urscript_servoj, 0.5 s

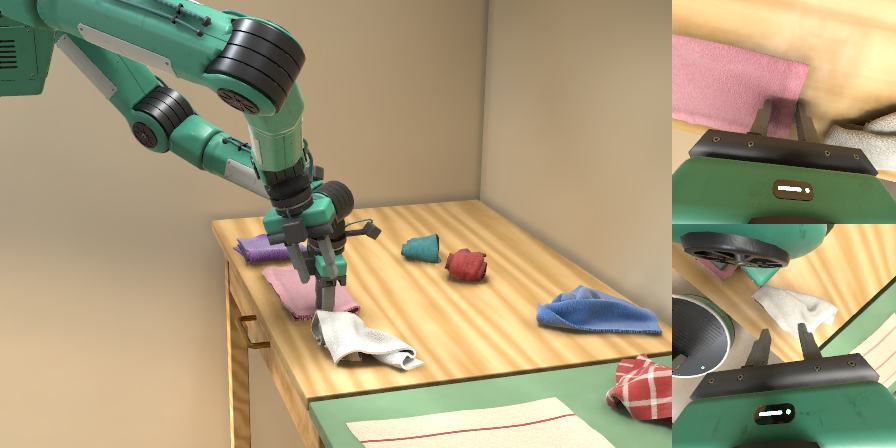R joints 71 36 -115 103 43 -58 28, 540 -172 278, 31 -1 -95, 82 -50 27, 40. L joints 38 -9 -55 42 20 -80 45, 585 -37 157, 0 14 -99, 0 -99 -14, 35. Torso joints 884. Base. Camera 168 -1676 846, 25 92 -30, 97 -26 0
servoj([1.2466, 0.6315, -2.0078, 1.7907, 0.7553, -1.0142, 0.4854]) # right
rq_move(161) # right
servoj([0.6624, -0.1637, -0.9557, 0.7305, 0.3558, -1.3936, 0.7830]) # left
rq_move(175) # left
set_torso([0.884])
set_base([0.000, 0.000, 0.0000])

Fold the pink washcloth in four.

servoj([1.2470, 0.6317, -2.0078, 1.7901, 0.7564, -1.0136, 0.4844]) # right
servoj([0.6526, -0.1450, -0.9548, 0.7529, 0.3519, -1.3931, 0.7850]) # left
rq_move(197) # left
set_base([0.000, 0.000, 0.0002])
